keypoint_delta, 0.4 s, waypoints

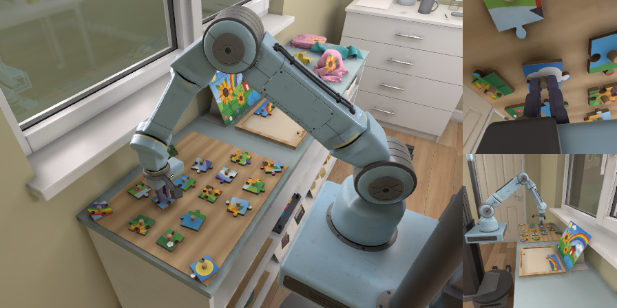R -191 662 623, 0 100 0, 61 0 79, 11. Base. Camera 1504, 0 63 77, 100 0 0

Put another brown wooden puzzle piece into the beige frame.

R501491502503500504497500497 B500500500
